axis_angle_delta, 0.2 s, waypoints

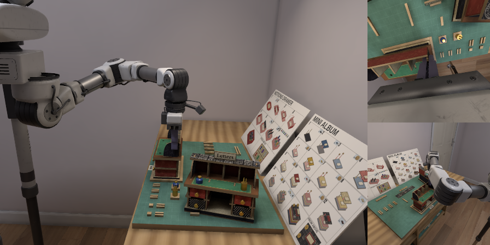R 662 -23 149, 0 0 -100, -17 -98 0, 3. Base. Camera 544 -921 506, 15 94 -29, 99 -15 3

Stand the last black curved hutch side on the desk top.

position: 0.0 0.0 -0.4; rotation: 0.82 0.37 -0.43 0.1; gripper: 0.0
